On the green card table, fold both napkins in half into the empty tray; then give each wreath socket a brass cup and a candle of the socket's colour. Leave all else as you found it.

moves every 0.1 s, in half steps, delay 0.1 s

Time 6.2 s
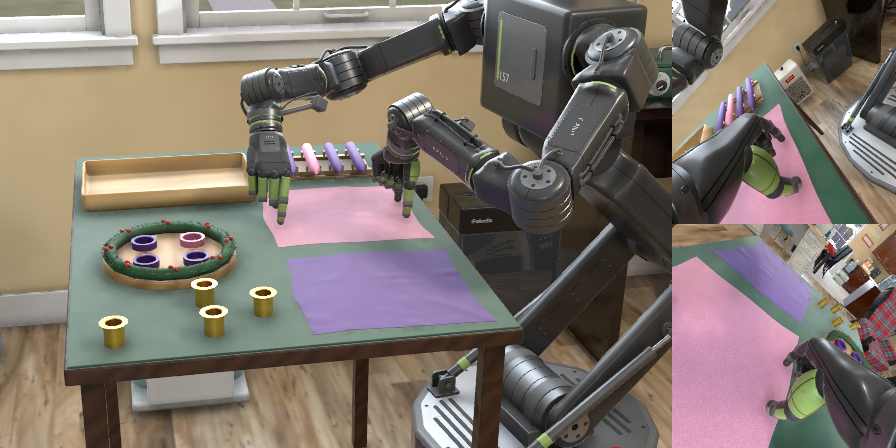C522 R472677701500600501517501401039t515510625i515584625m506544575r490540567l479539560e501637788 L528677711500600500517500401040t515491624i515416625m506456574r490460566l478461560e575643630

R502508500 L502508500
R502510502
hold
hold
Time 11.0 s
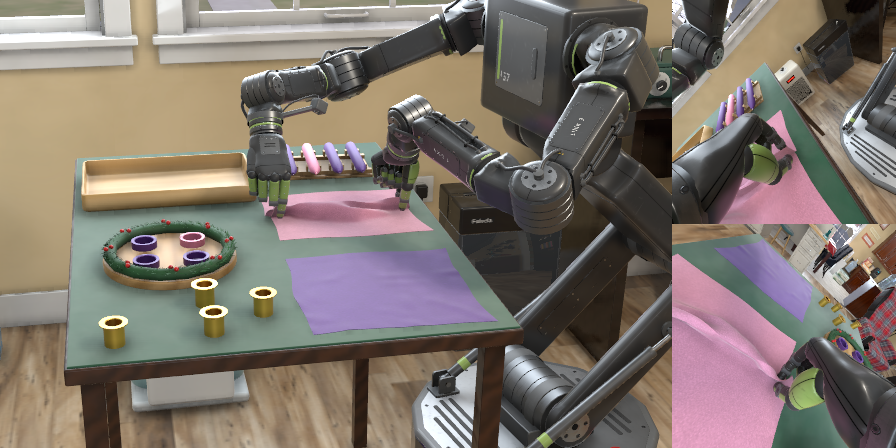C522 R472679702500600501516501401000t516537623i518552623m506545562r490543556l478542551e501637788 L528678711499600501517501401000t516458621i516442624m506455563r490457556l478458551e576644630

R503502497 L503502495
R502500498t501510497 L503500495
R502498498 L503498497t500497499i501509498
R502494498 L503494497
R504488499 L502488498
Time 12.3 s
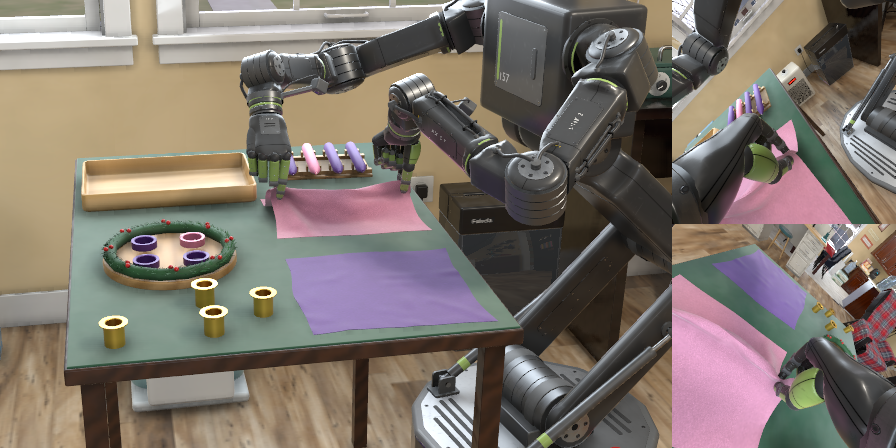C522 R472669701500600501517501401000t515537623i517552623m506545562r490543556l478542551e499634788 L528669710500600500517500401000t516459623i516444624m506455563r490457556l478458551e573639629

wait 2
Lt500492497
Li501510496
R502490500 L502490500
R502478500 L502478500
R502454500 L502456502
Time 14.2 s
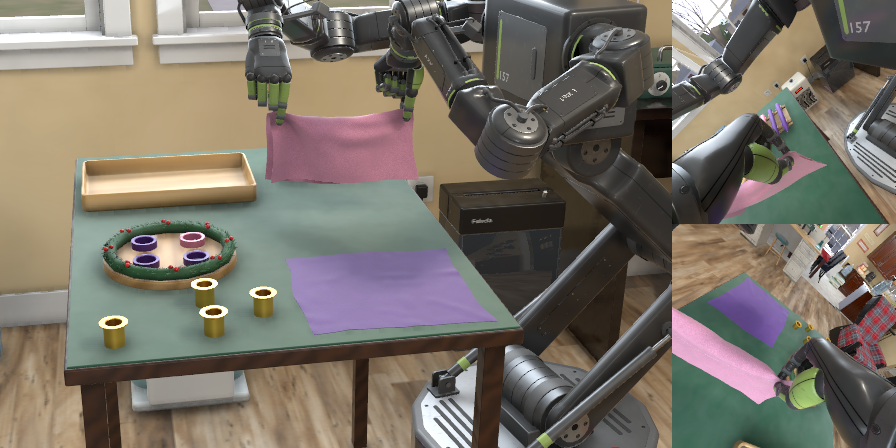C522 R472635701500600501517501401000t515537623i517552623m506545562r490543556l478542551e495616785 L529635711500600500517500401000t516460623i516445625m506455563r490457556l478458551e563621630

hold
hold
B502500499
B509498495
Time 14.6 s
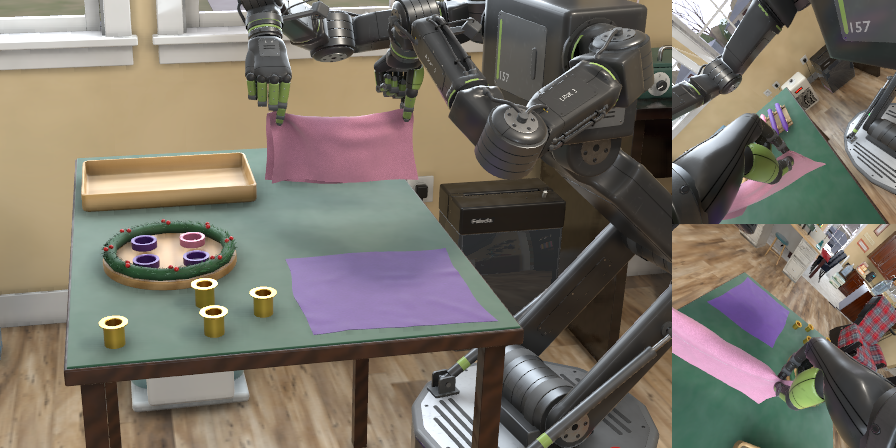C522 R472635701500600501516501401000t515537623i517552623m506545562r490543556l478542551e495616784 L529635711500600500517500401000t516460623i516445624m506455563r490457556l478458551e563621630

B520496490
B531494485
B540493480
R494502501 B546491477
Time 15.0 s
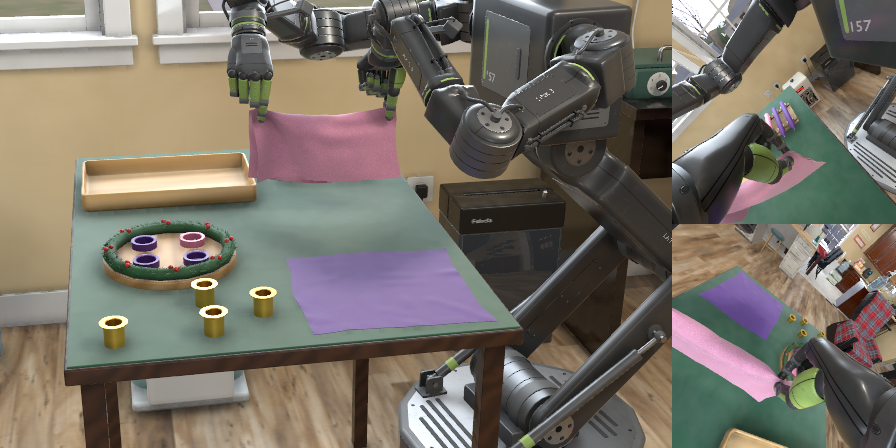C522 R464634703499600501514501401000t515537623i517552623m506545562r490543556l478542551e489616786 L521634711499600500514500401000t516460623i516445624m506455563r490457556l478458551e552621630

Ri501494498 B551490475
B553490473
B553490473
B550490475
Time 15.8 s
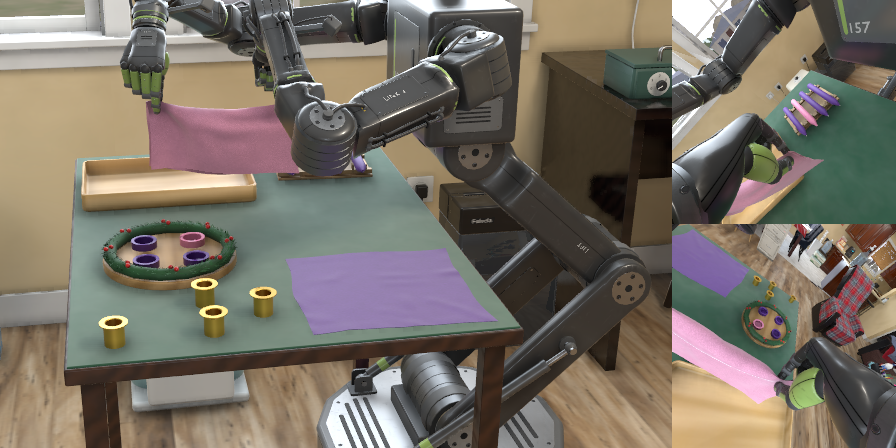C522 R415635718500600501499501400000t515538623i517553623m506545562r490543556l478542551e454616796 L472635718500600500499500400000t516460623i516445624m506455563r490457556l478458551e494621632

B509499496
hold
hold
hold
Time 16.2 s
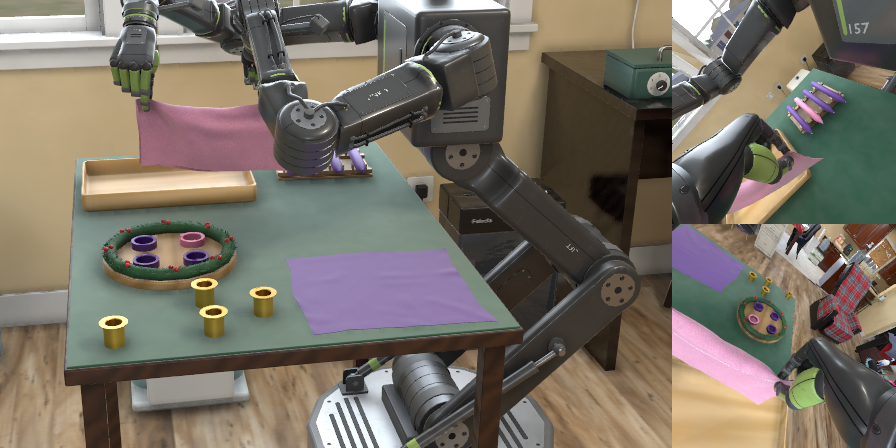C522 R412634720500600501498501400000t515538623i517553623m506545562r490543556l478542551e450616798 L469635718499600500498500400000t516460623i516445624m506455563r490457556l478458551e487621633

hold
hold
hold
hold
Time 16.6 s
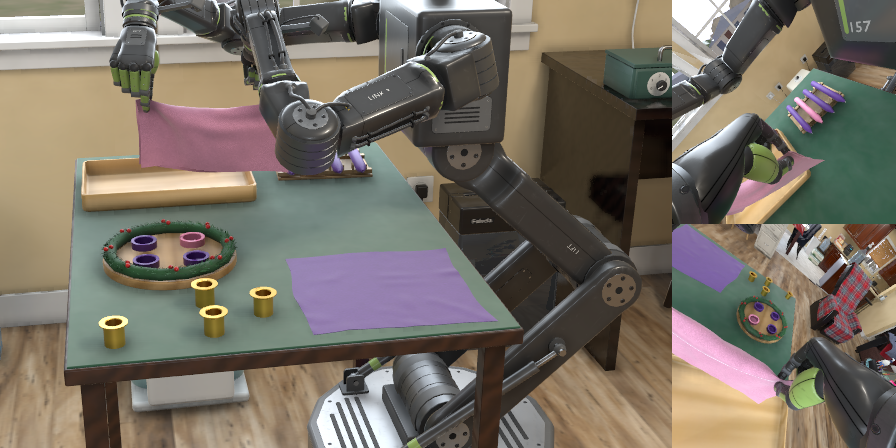C522 R412635720500600501498501400000t515538623i517553623m506545562r490543556l478542551e450616797 L469635718500600500498500400000t516460623i516445624m506455563r490457556l478458551e488621633

hold
L502498500
hold
hold
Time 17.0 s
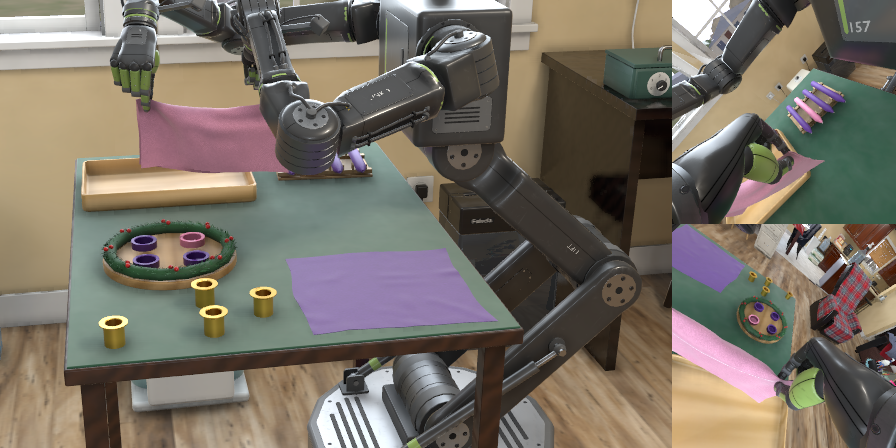C522 R412635720500600501498501400000t515538623i517553623m506545562r490543556l478542551e450616797 L469635718500600500498500400000t516460623i516445624m506455563r490457556l478458551e488621633

hold
hold
hold
hold
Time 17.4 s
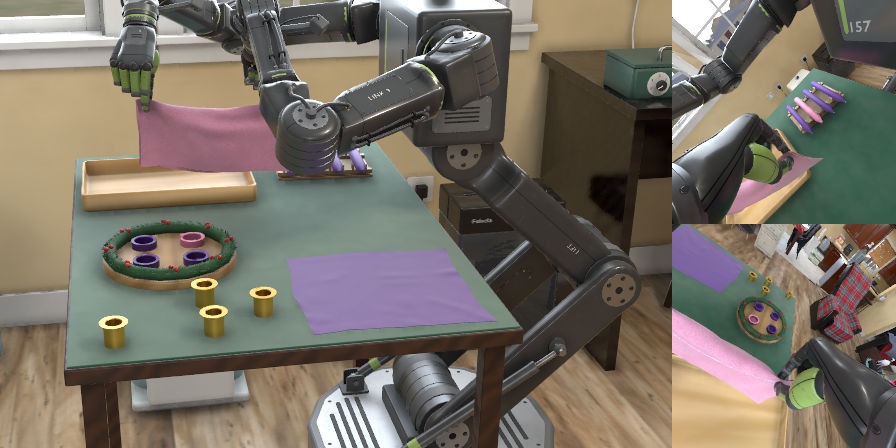C522 R412635720500600501498501400000t515538623i517553623m506545562r490543556l478542551e450616797 L469635718500600500498500400000t516460623i516445624m506455563r490457556l478458551e488621633

R496498496500498502500 L496498500500496500500
R490498490500494506500 L488498502500488500500
R483498479500490510500 L474498501500480500500
R475498473498486514500 L464498501500472500500
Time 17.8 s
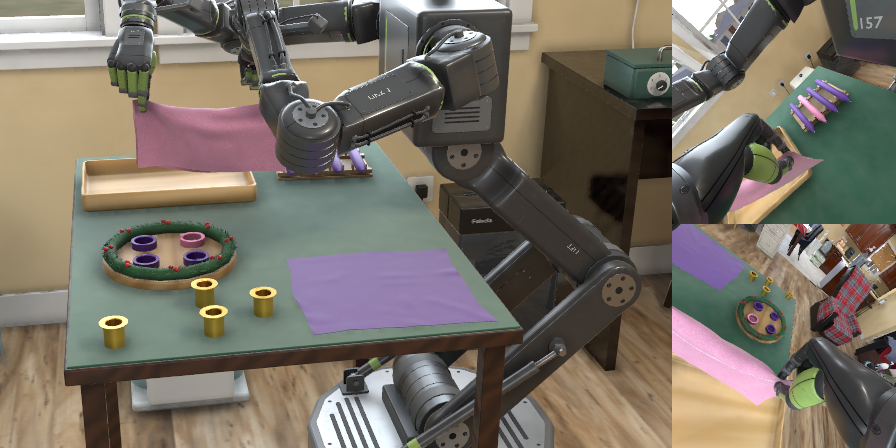C522 R410635719498600501500501400000t515538623i517553623m506545562r490543556l478542551e450616796 L468635718500600500502500400000t516460623i516445624m506455563r490457556l478458551e488621633

R467496469497484518500 L456498502500466500500
R465496467497482518500 L454498502500462500500
R465500467497482518500 L454500502500462500500
R467506471497482518500 L456504504500466502500
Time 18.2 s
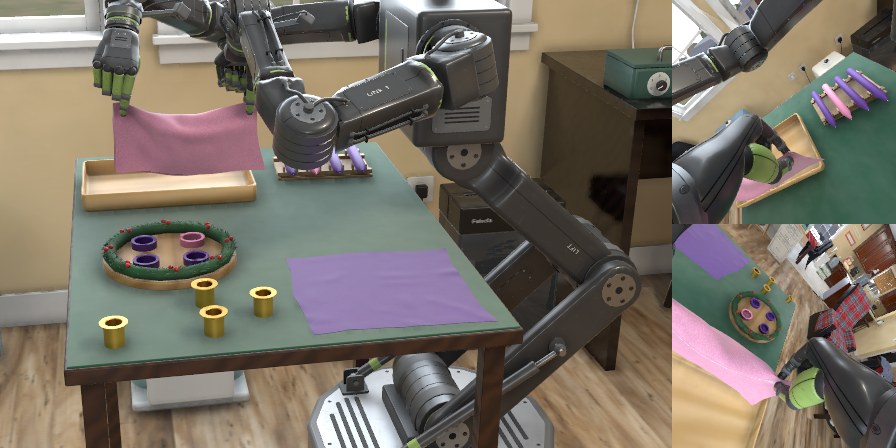C522 R403635712487599498511500401000t515538623i517553623m506545562r490543556l478542551e449613788 L458635719501600500526499403000t516460623i516445624m506455563r490457556l478458551e487620633

R475516481498486514500 L466518509500474502500
R480530493498492510500 L476530513500482502500
R488546508500496506500 L485544518500490502500
R493552520 L491554522500496500500
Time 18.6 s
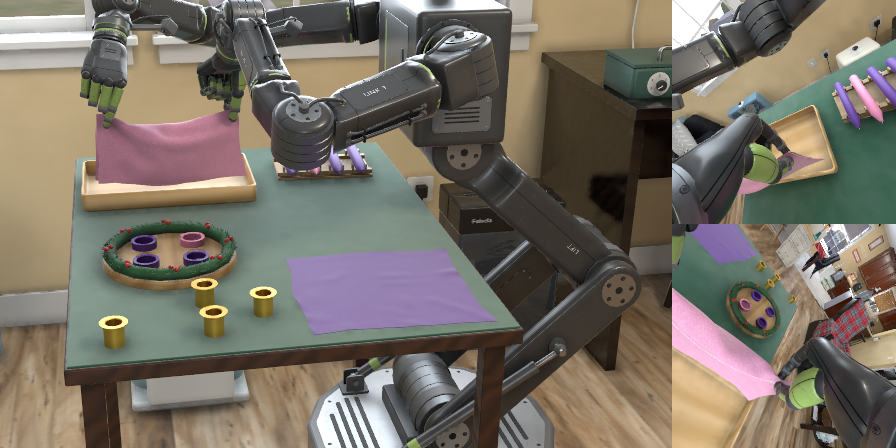C522 R395640708477597495522500402000t515538623i517553623m506545562r490543556l478542551e449614781 L449640721500600500546500411000t516460623i516445624m506455563r490457556l478458551e486620635

R495552530 L495554530
R493548536 L495548536
R491542542 L493542542
R490538546 L492538546
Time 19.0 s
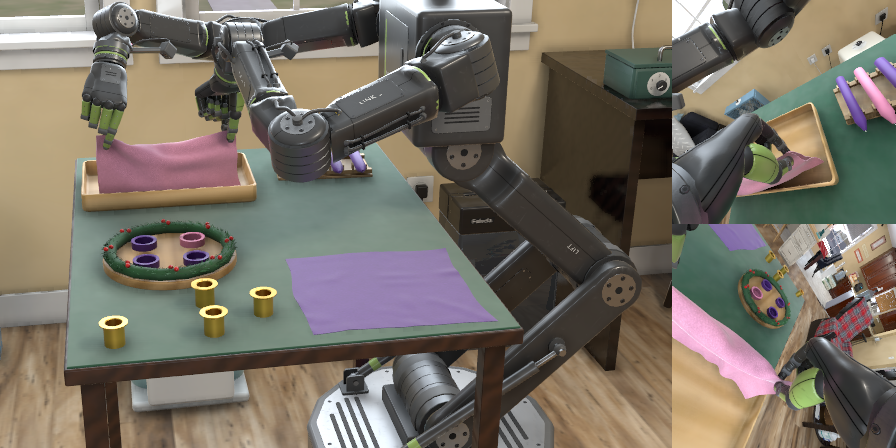C522 R394652714476597495522500403000t515538623i517553623m506545562r490543556l478542551e450621786 L447652727501600499547499412000t516460623i516445624m506455563r490457556l478458551e485627639

R490536548 L492536546
R490536546 L490536546
R492536546e507514530 L490536546
R490536546 L492536546
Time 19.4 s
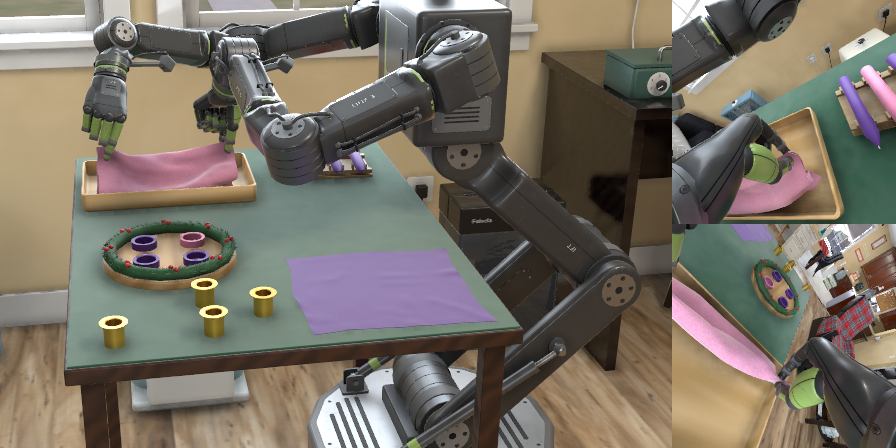C522 R391660724476597495522500403000t515538623i517553623m506545562r490543556l478542551e452626793 L445660738501600499547499412000t516460623i516445624m506455563r490457556l478458551e482631648

R490538546 L492536546502500502500
R492536544 L492536546
R493534542 L493534542
R493530538 L493530538
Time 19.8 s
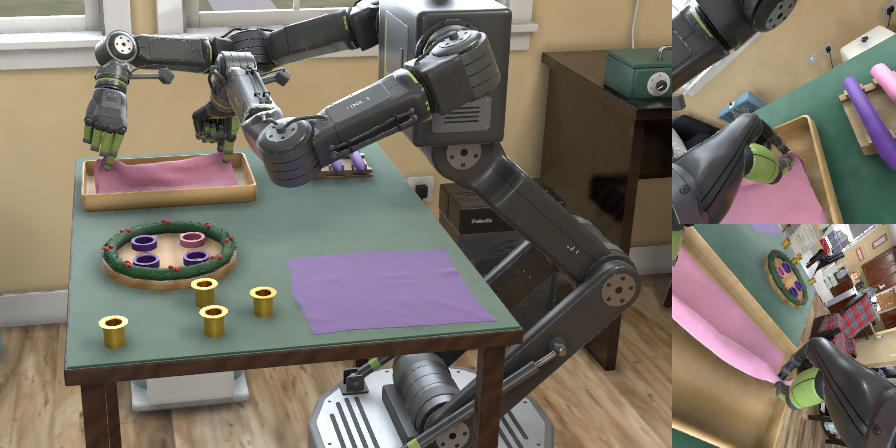C522 R389669735476597495522500403000t515538623i517553623m506545562r490543556l478542551e453629799 L443669748500600500547500412000t516460623i516445624m506455563r490457556l478458551e480635656

R495526530 L495524530
R495518522 L497518522
R498510512 L500512512
R502506506 L500506506
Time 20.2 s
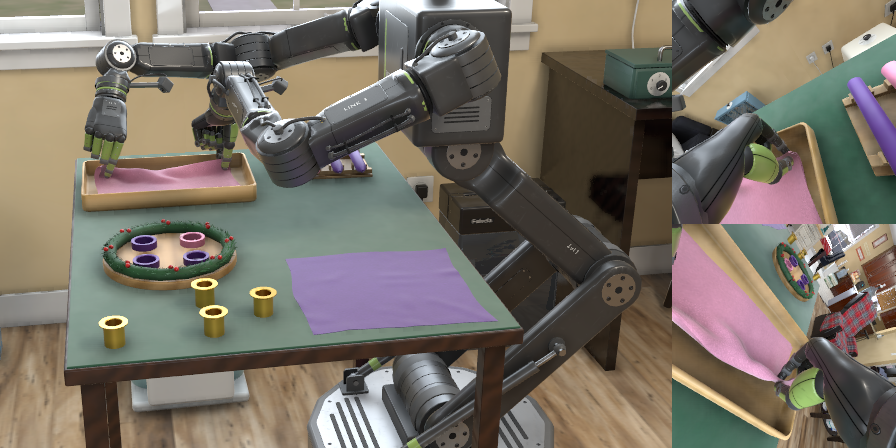C522 R388674741476597495522500403000t515538623i517553623m506545562r490543556l478542551e455631801 L441674754500600500547500412000t516460623i516445624m506455563r490457556l478458551e480638663

R502502502t500504499i500498499m500500502r500499502l500499501 Lt500496499i501505498m500500502r500501502l500501501
R502498500t500497500i499506501m500499507r500499503l501499503 Lt500505501i500497500m500501507r500501503l501502505
Rt500491501i499512502m500500507r500498508l501497506 Lt500511502i499491501r500502508
Rt500490502i499512502m500499508r500499505l501498507 Lt499512501i498489501m500501508r500502507
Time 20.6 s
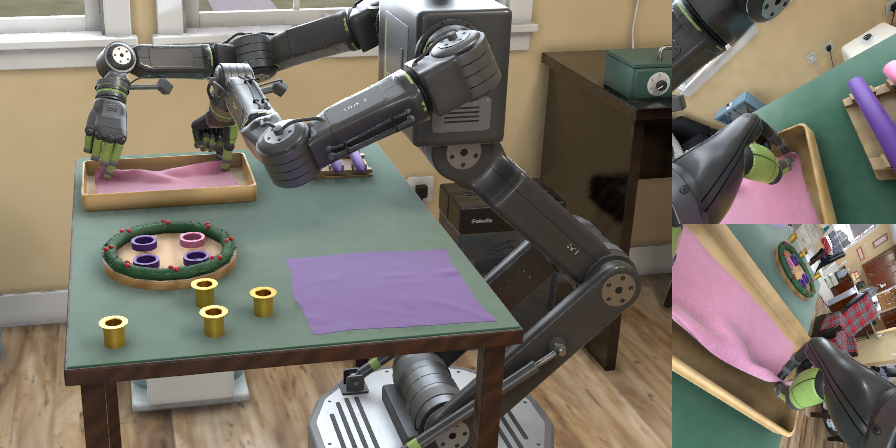C522 R387675742476597495522500403000t515537623i516556624m507544567r490541559l478541553e455632801 L441675755500600500547500412000t515462623i516443624m506456567r490458559l478460554e480638664

Ri499507501 Lt500508501i499493501m500500505l500500502
Rm500499504r500500502l500500502 Lt500503500m500500503r500500502l500500502
Rl500500501 Lm500500502r500500502
R502496500r500500502 L502496500l500500502
R502486500r500500502 L502486500
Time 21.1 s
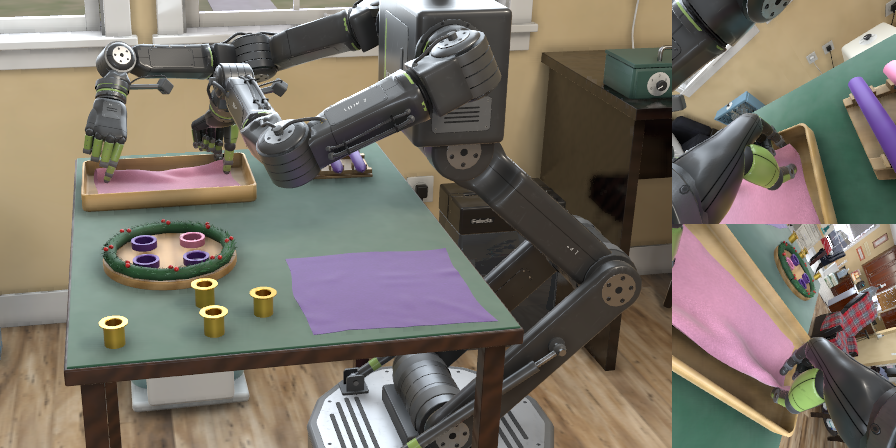C522 R387675742476597495522500403011t515528625i515565625m507543574r490540564l478539559e455632802 L441675755500600500547500412011t515472624i515434626m506457573r490460565l478460557e480638664

R502474502t500505500i500496500 L502474502t500498500i500503500l501501502
R502468506t500506499i500496499m500501499r501500500 L502470506t500495499i500505499m500500499r500500499l501501500e490478506
R500474510t500503500i500497500m500501500r501500500 L500476510t500496500i500504500m500499500r500500499l500501501
R500494512t500504499i500496499r500500499 L498494510t500497499i500504499l500501500
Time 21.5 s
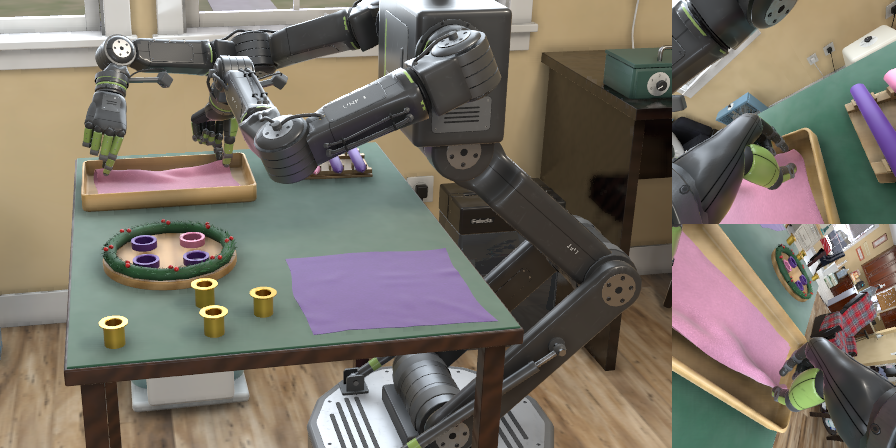C522 R387672742476597495522500403008t515530625i515564625m507543574r490540566l478539559e455630802 L441672755500600500547500412010t515471624i515436626m506457574r490460566l479461559e478636665

R500514510t499500500i500501500r499500500 L500514508t500500501i500501500r500500501l500500501
R500524504t500499500i500500501 L502524506t500497499i501504499m500500499r499500500l500499500
R502518498i500501501 L502520502t500502500i500499500m500501500r500500501
R504496498 L502496498t500501500
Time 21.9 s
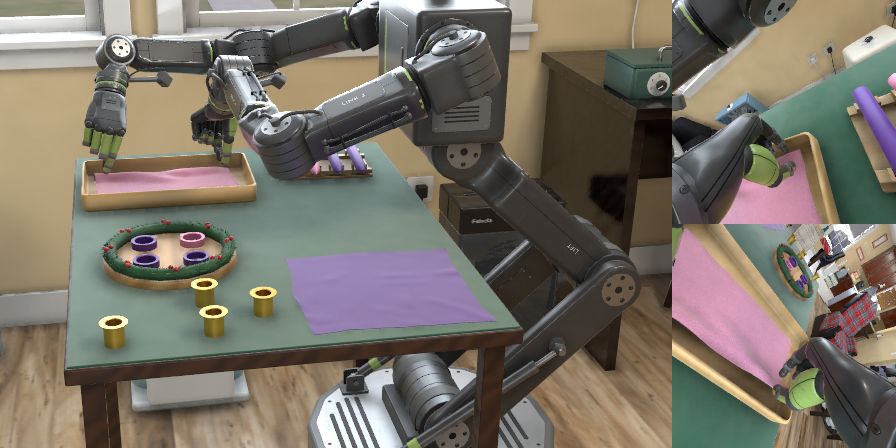C522 R387673745476597495522500403005t515533624i515562625m507544574r490540566l478539559e455631803 L440673758500600500547500412004t515467624i516440625m506456574r490460566l478461560e478636667

R504468500 L502470498i499496501l501500500
R502442502 L502442500
R502428502 L502428502
R502434500 L502436500
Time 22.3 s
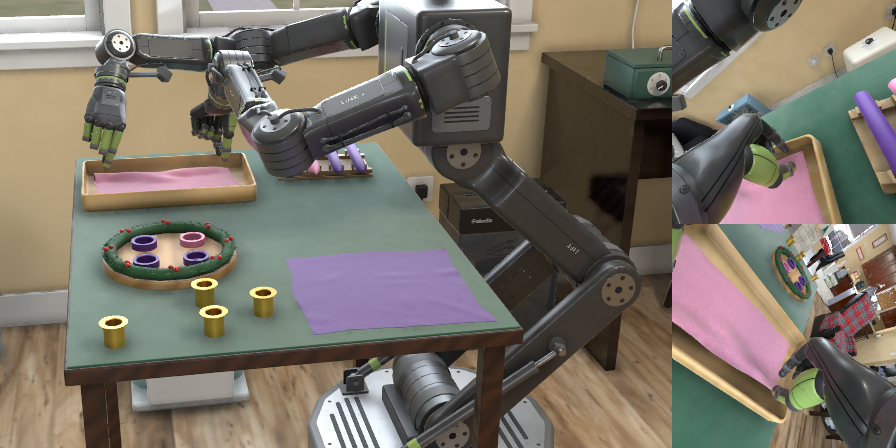C522 R387668745476597495522500403006t515532624i516561626m507544574r490540566l478539559e454629804 L440668758500600500547500412006t515468624i515439625m507457574r490460567l479460560e477634667

R502452500 L502454500
R502474498 L502474500
Re498488502
hold
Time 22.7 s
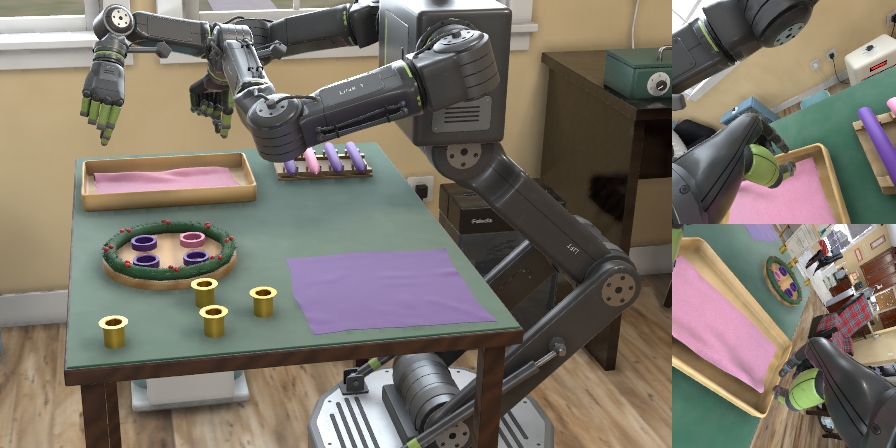C522 R387657745476597495522500403006t515532624i516561626m507544574r490540566l478539559e453624804 L440657758500600500547500412006t515468624i515438625m507457574r490460567l479461560e475629668

hold
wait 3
L504498496
hold
hold
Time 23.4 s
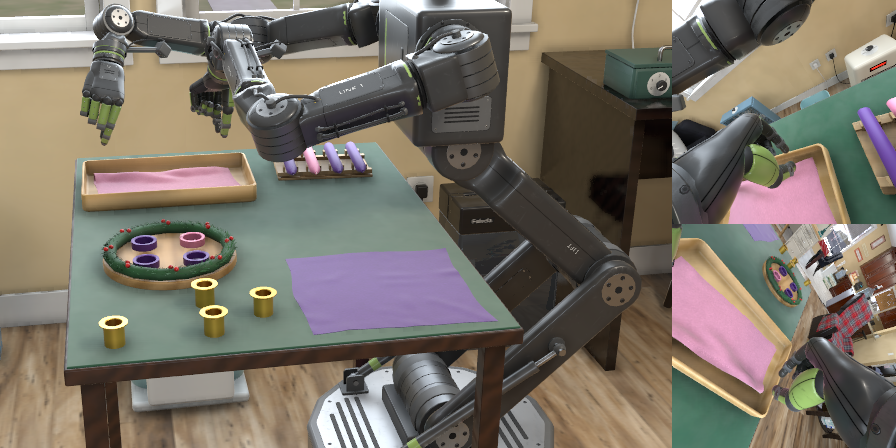C522 R387657745476597495522500403006t515532624i516561626m507544574r490540566l478539559e453623804 L441657758500600500547500412006t515468624i515438625m507457574r490460567l479461560e475629668

hold
B499503504
B496513516
R504496494 B492527533
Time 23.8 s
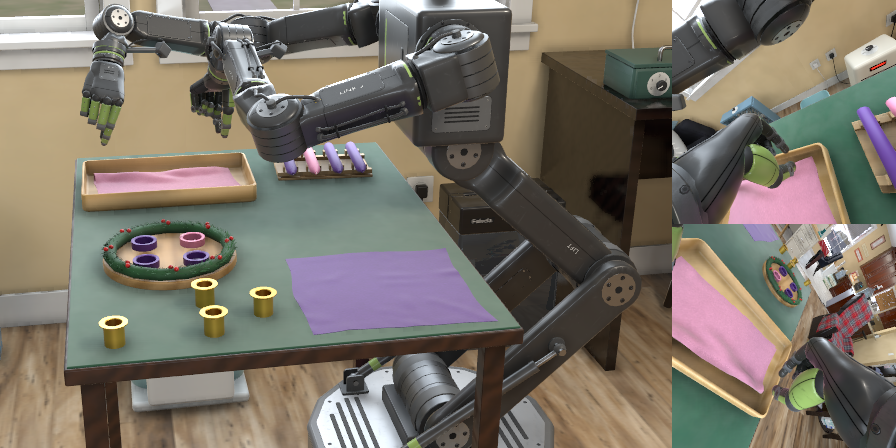C522 R387658744476597495523500403006t515532624i516561626m507544574r490540566l478539559e453623804 L441658757500600500547500412006t515468624i515438625m507457574r490460567l479461560e476629667

B488539548
B485547559
B483552565
L501498504 B483552565
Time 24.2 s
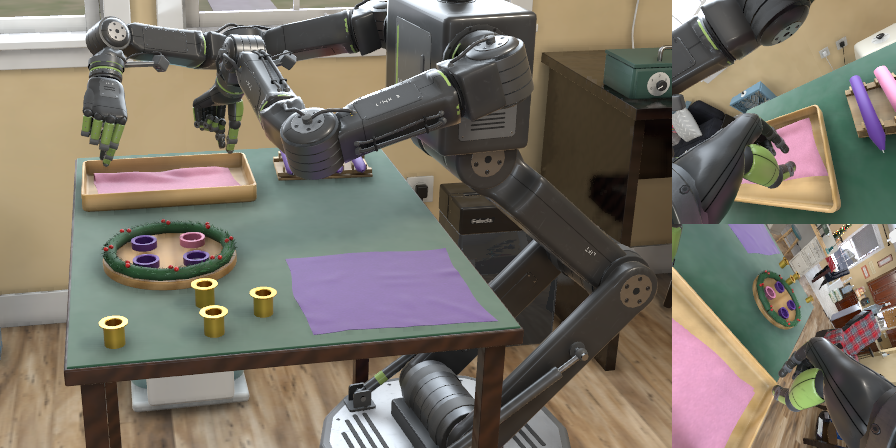C522 R393658715477597492533500406006t515532624i516561626m507544574r490540566l478539559e453623776 L445658734500600500557500418006t515468624i515438625m507457574r490460567l479461560e494629643

B485548560
R500498506498500499500 B487540551
B491530537
B495516520
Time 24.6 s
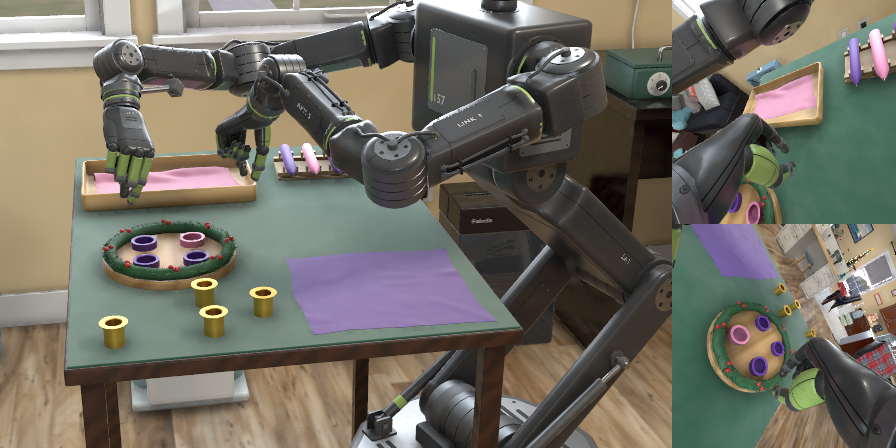C522 R414657661479597488552500415006t515532624i516561626m507544574r490540566l478539559e458623740 L461657691499600500572501431006t515468624i515438625m507457574r490460567l479461560e522629617

hold
hold
R498500506
hold
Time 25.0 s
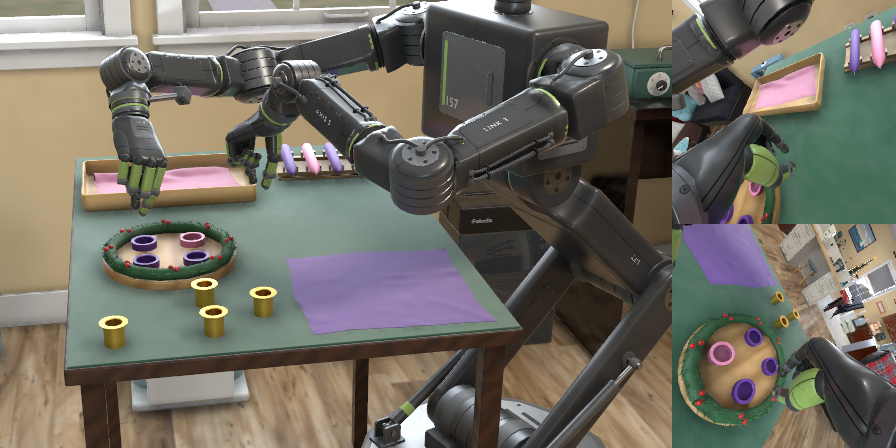C522 R419657653480597487555500417006t515532624i516561626m507544574r490540566l478539559e460623732 L465657684500600500575500434006t515468624i515438625m507457574r490460567l479461560e528629612

hold
hold
hold
hold
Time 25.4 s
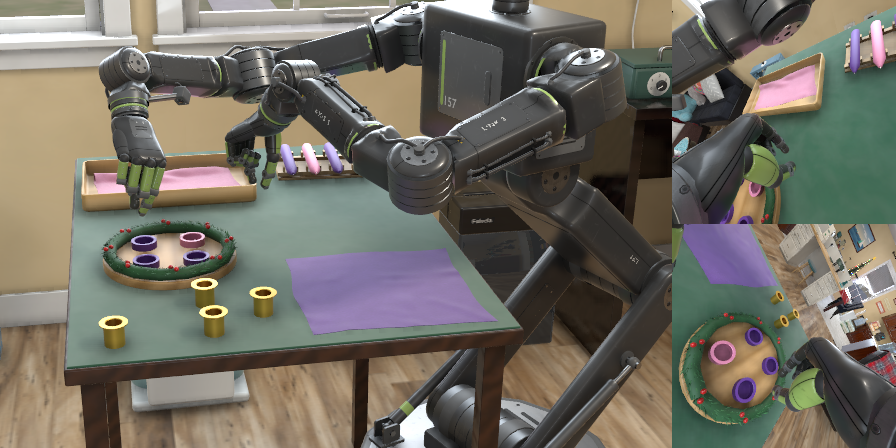C522 R419657654480597487555500416006t515532624i516561626m507544574r490540566l478539559e460623733 L465657685500600500575500433006t515468624i515438625m507457574r490460567l479461560e528629612

R512498496500502500500t500495500i500505500 L514498493500502500500t500506500i500494500
R526496489501504498500t500483500i500517500 L529496482500506500500t500518500i500482500
R545494480502506496500t500479500i499522500 L550496468500510500500t500521500i500479500
R561494473502508494500t500484500 L568496456500516500500
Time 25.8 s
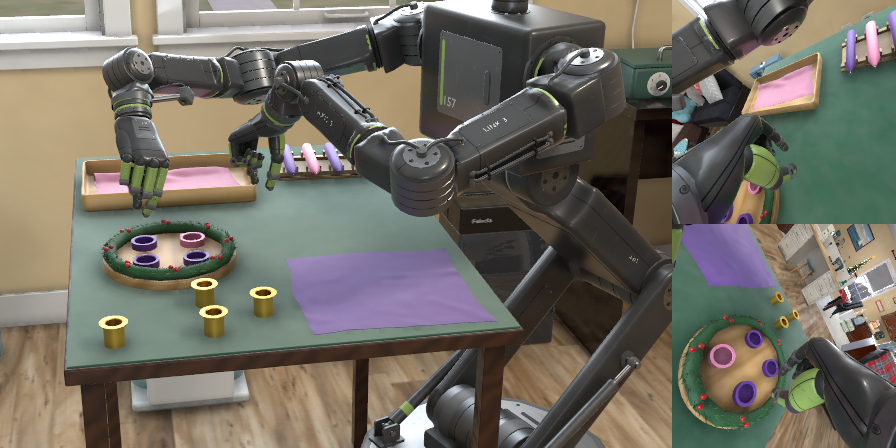C522 R421657653480597487554499416015t515526625i516568626m507544574r490540566l478539559e460624733 L467657683500600500573500432016t515475624i515431626m507457574r490460567l479461560e530629610

R574496468502512494500 L585496446500520500500
R582494464503514493500 L596494440500522500500
R589494463504514491500 L601494438500524500500
R589494461503514493500 L602496436501524498500
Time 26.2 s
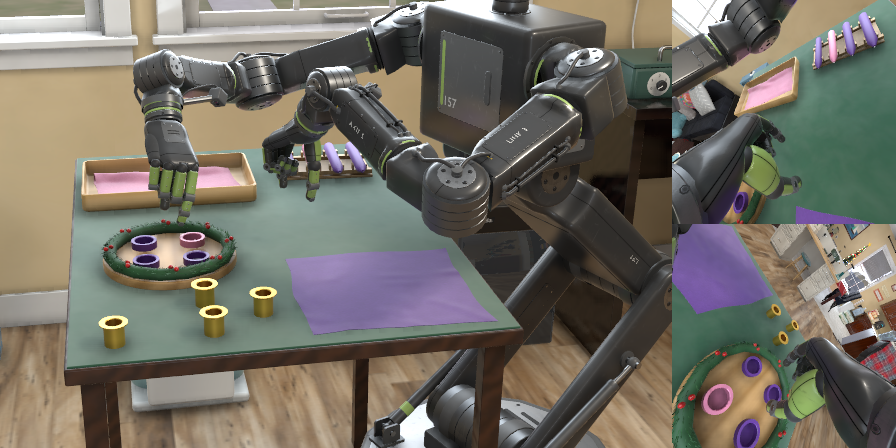C522 R436657646484598491546499411039t515510625i515584626m507544574r490540566l478539559e461628734 L484657672499600500563501423039t515490624i515416625m506457574r490460567l479461560e542632596

R587494462503514493500 L602496436499524497500
R586494464504514491500e504502480 L602496436499524497500
R589494463504514491500 L599496437499524497500
R587494462503514493500 L599496437501524498500
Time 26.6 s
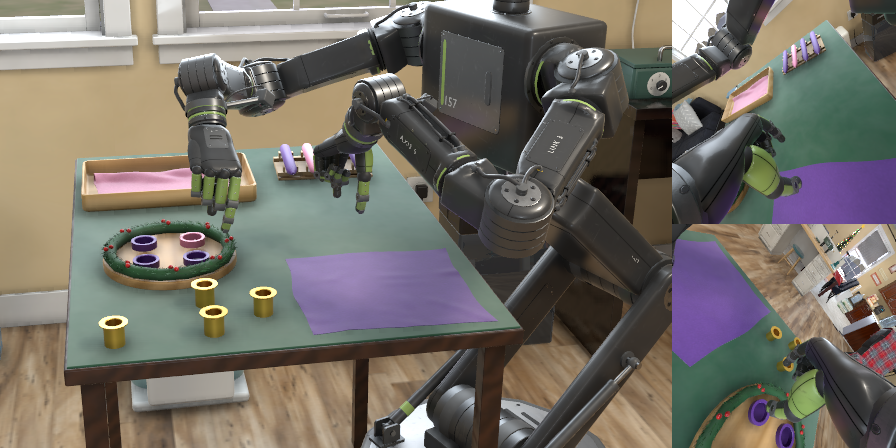C522 R452656639488599494538499407039t515510625i515584626m507544574r490540566l478539559e462629731 L503656660499600500550500414039t515491624i515416625m506457574r490460567l479461560e561632582

R586494464501514492500 L601494438501524498500
R586494464501514492500 L601496438499524497500
R583498465503512493500 L596498440499522497500
R578502469503512493500 L590502444499522497500
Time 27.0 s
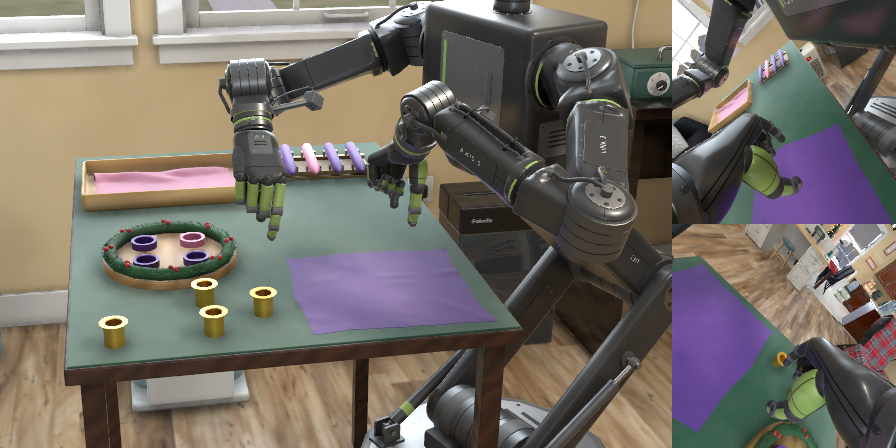C522 R471655630494600497528499404039t515510625i515584626m507544574r490540566l478539559e464630723 L525655646499600500534501406039t515491624i515416625m506457574r490460567l479461560e586629573

R564514476503510493500 L573514454501518498500
R546526482502508494500 L554528468501514498500
R525538491 L531538482
R512540498498502499500 L514540493498504499500
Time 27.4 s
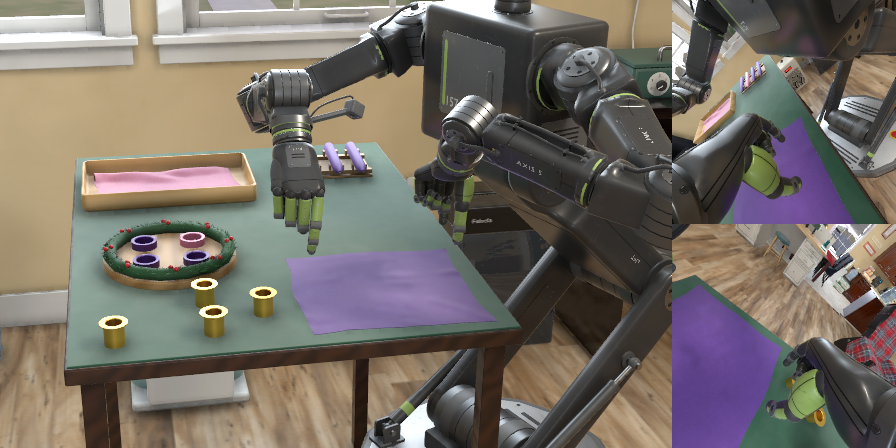C522 R488659623499600501519501402039t515510625i515584626m507544574r490540566l478539559e467633716 L544659634499600500520501402039t515491624i515416625m506457574r490460567l479461560e608624572

R504534502 L503532497
R502520501 L500520500
R499508502 L501510503
R501500503
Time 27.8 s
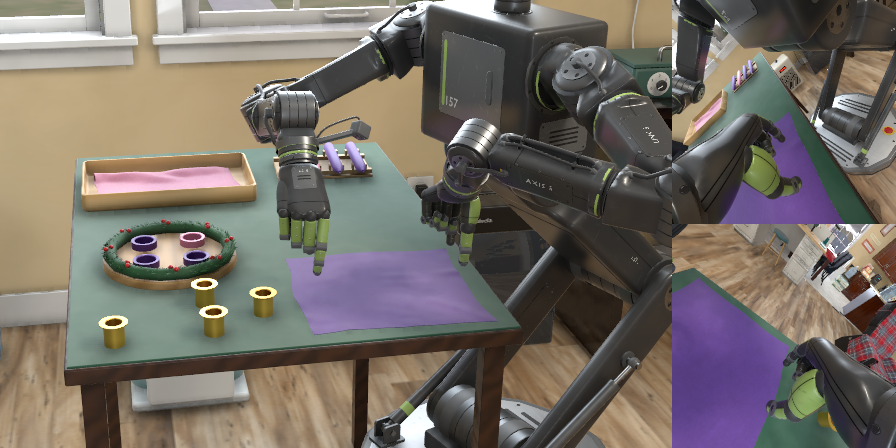C522 R489666622500600500518500402039t515510625i515584626m507544574r490540566l478539559e469637716 L545666632500600500518500402039t515491624i515416625m506457574r490460567l479461560e611625573

hold
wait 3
R499498502
R498498504 L498498504
L498498506
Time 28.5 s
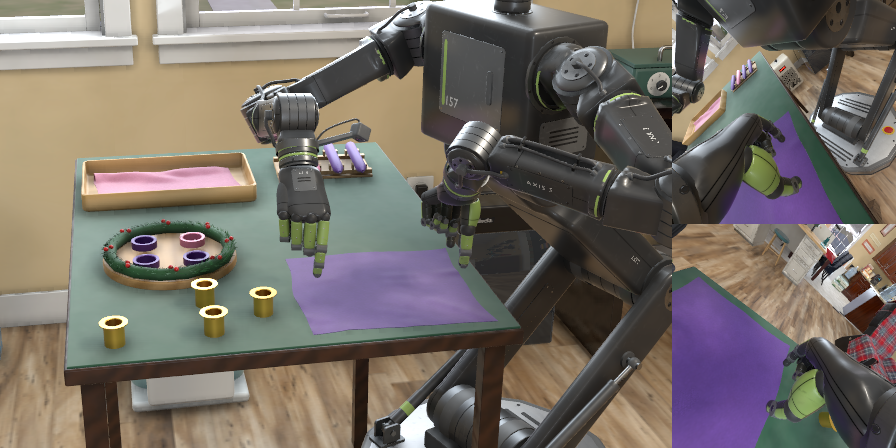C522 R489667622500600500518500402039t515510625i515584626m507544574r490540566l478539559e469637716 L545666632500600500518500402039t515491624i515416625m506457574r490460567l479461560e611625573

hold
hold
hold
R499504502 L501504503
R498518504 L499516502
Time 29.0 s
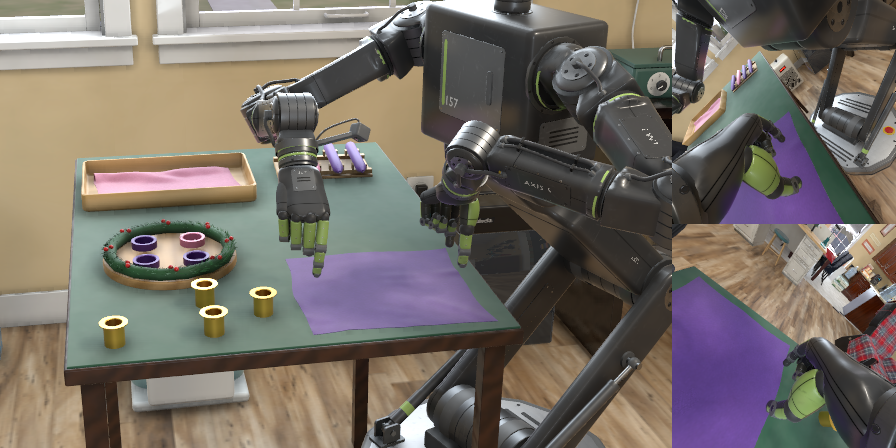C522 R489667622500600500518500402039t515510625i515584626m507544574r490540566l478539559e469637717 L545666633500600500518500402039t515491624i515416625m506457574r490460567l479461560e610626573

R498532506501502498500 L499530502
R498544506 L499542502
R498544506 L499540502
R500534504 L501530503500502500500
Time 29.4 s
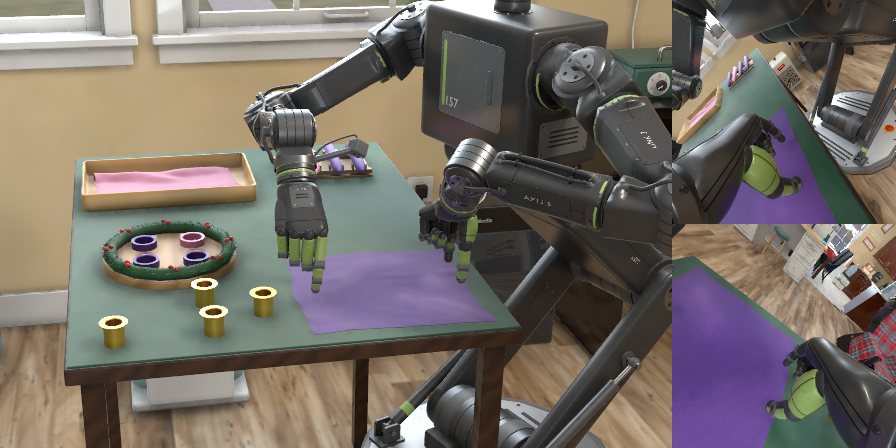C522 R489675623501600500517500401039t515510625i515584626m507544574r490540566l478539559e470641718 L545674633500600500518500402039t515491624i515416625m506457574r490460567l479461560e611628574

R501520503 L501520503
R499512502 L501512503
R499508502 L501506503
R500510504 L499508502
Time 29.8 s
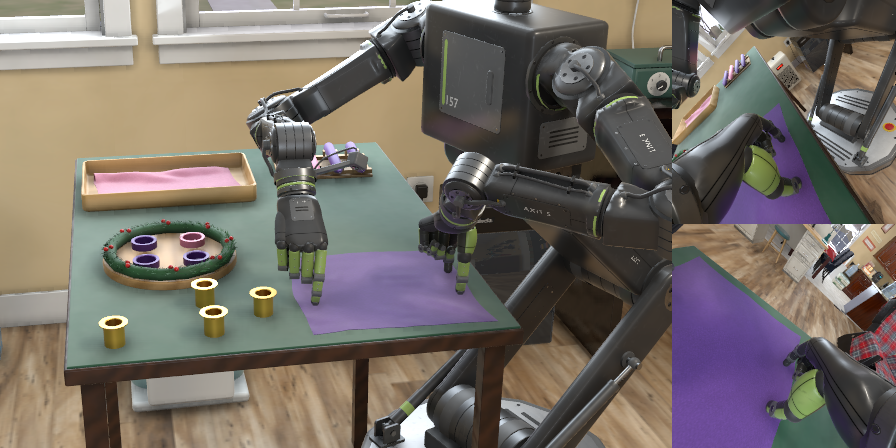C522 R489678623500600500517500401040t515509625i515584626m507544574r490540566l478539559e471643719 L545678633500600500517500401039t515491624i515417625m506457574r490460567l479461560e611630575

L499506502i500499500
Li499498500
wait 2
Ri501500500 Lt500498501
R498510504502500501500 L500504500i500497501
Rt500506500i500496500 Lt500494500i500505500
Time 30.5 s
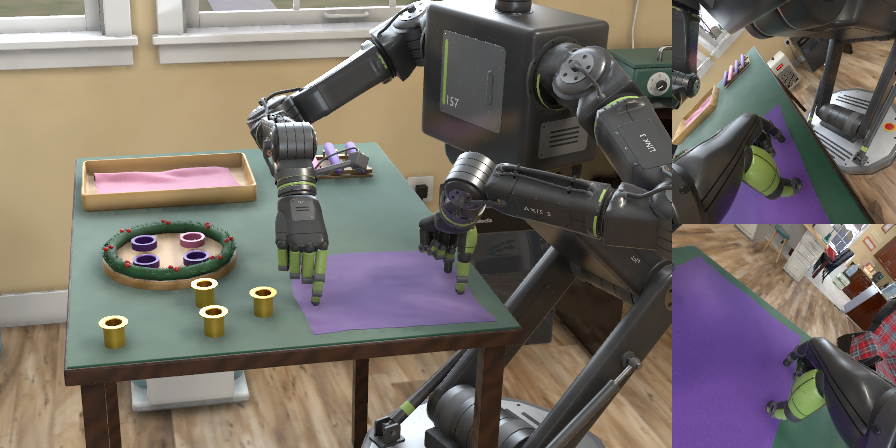C522 R489678623500600500517500402040t515509624i515584626m507544574r490540566l478539559e471643719 L545678633500600500517500401040t515492624i515417625m506457574r490460567l479461560e611630575

Rt500505500 Lt500496500i500505500
Ri500495500
Li500505500
hold
Rt500499500 Lt501500500
hold
R498508504
R498510504i500495500 L498506499t501500500i501505500
Lt501496500i501504500r500500499
Lt501490500i501509500m500500498r500500497l500500498
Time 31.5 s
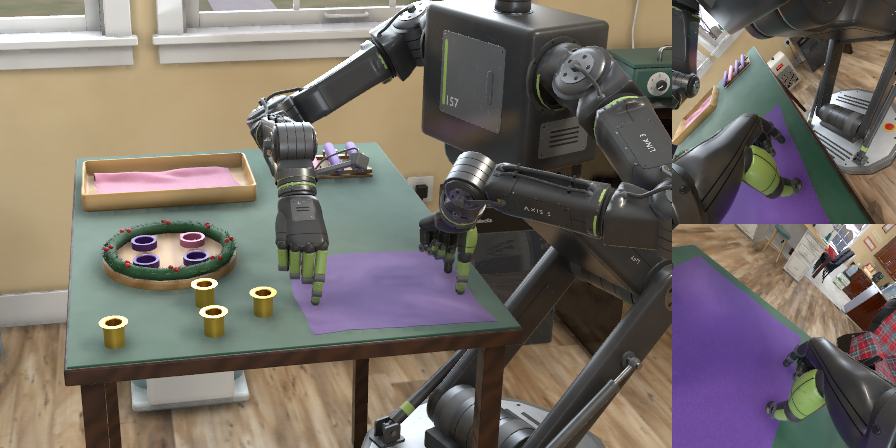C522 R489678623500600500517500402040t515509624i515583625m507544574r490540566l478539559e471643719 L545678633500600500517500401039t515492624i514418625m506457574r490460567l479461560e611630575

Rt500504500i501497500 Lt501484499i501515498m500500497
Rt500510500i501491500m500499498r500500498l501500498 L500506500t501483499i501516498m500500497r500500497l500500497
Rt501516499i502485499m500500497r500500497 Lt501483498i502515498m500500497r500500497
Rt501517499i502484498m500500497l501500497 L500504504t501482498i501509499m500500497r500500497l501500498
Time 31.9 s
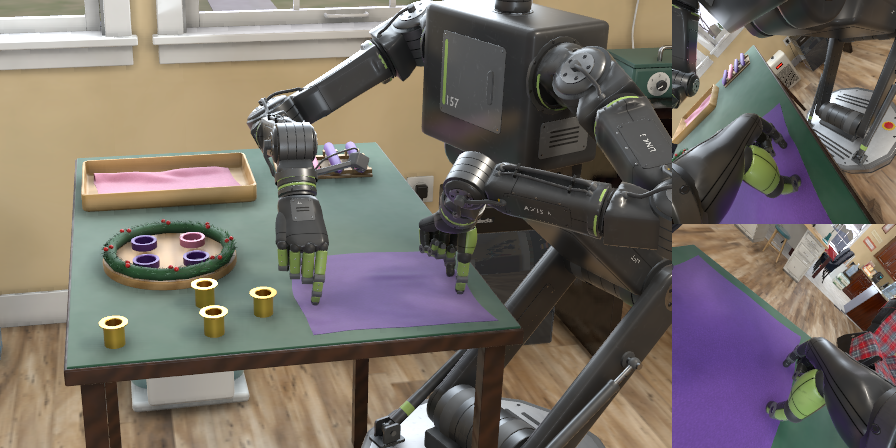C522 R489678623500600500517500402037t515510624i515581626m507544573r490540564l479539558e471643719 L545678632500600499517499401028t515487624i516432624m507457571r490460563l479460557e611630575

Rt501517498i502485497m500500497r500500497 Lt501482498i501507499m500500497r500500497l501499498
Rt501517498i501489498m500500497r500500497l501500497 Lt501485498i500507499m500500497r500500497l500499498
R502508501t500517498i500493499m500500497 Lt501488498i500507499m500500497l500500498
Rt501517498i500495500m500500497r500501497l500500498 L499504502t501489498i500506499m500500497r500499497l500500498
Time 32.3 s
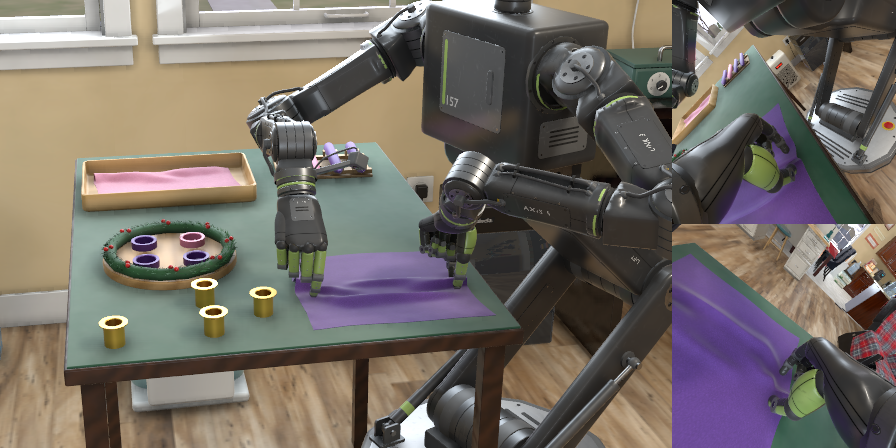C522 R488679624499600502517502401021t516517624i517562623m507544569r490540561l479539555e471643719 L545678633500600499517499401007t516471623i517442623m507457567r490460560l479460554e611630575

R501506498t501517497i500495499m500500497l500500498 L499504502t501491498i501506498m500500497l500499498
Rt501517497i500495499m500500497r500501497l500501498 Lt500492499i500505499m500499498l500499498
Rt501515497i500495499m500500497 L500504504t500493498i500504499r499499499
Ri500496500m500501498r500501498l500501499 L500504504t500493499i500503500m500498499l500499499
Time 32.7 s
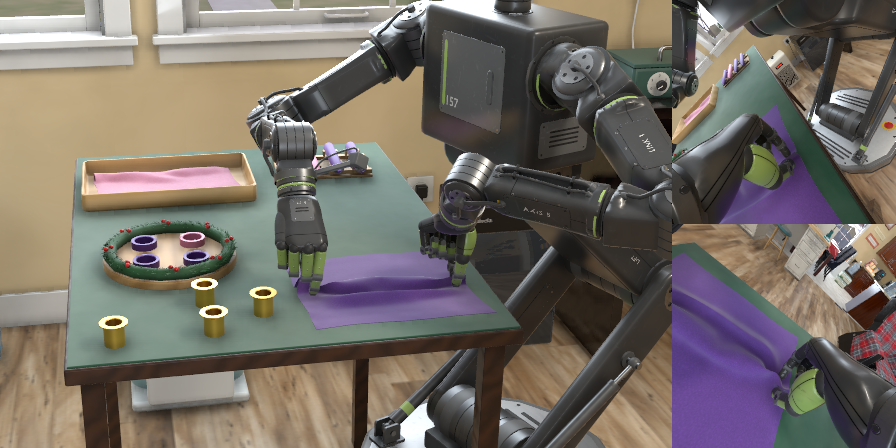C522 R488679624499600502517502402006t516529623i517556622m507544565r490541558l479540553e471643719 L545678633500600499517499401000t516464622i517448621m507456564r490459557l478459552e611630575

Rt501510498i501496499m500501498l500501499 Lt500492498i500504499r500499499
Ri501495499r500501499 Lr500498499
Rt500509498i500495499r500501499l500501499 Lt501492498i501505499
R502504501t500508498i500496499
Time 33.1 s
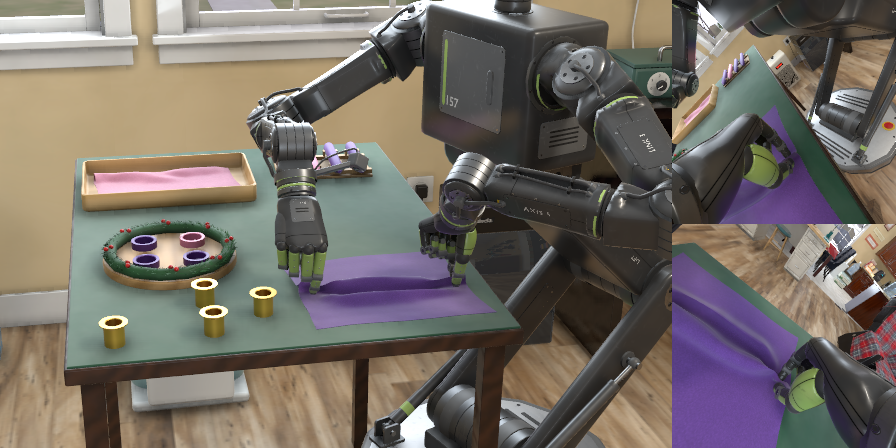C522 R489679623500600501517501402000t516536622i517552622m507545563r490542556l478541551e471643719 L545678633500600499517499401000t516464622i517449622m507455563r490457556l478458551e611630575

Rt500508498i500496499 Lt501491498
Li501506498
Rt501509498i501495499 Lt501490497
Lt500490497
hold
R500502500 L501504503
R500500500 L501502503
L501500503t500491498
R501498503 L501498503
R501494503 L500496504
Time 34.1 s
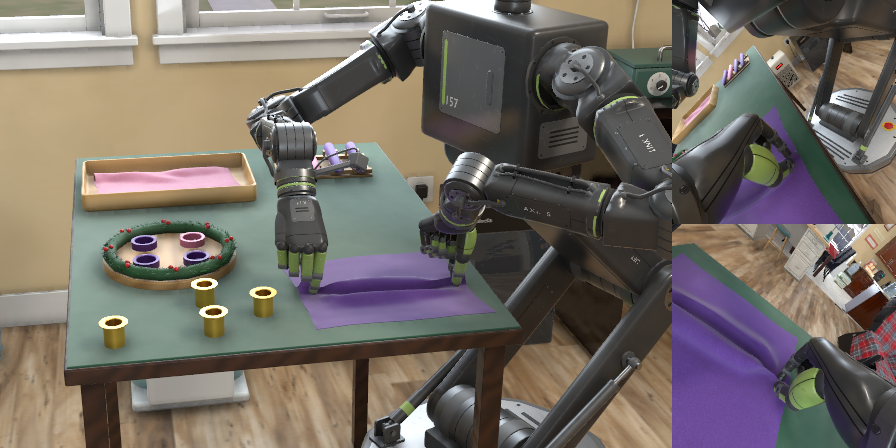C522 R489679623500600501517501402000t516537623i517551623m507545562r490542556l478542551e471643719 L545678633500600500517500401000t516463623i517449623m507455563r490457556l478458551e611630575

R501490503 L500492504i501506498
R501484503 L501486503i501507498
R501478503 L501478503t501491497
R501470503 L499470502
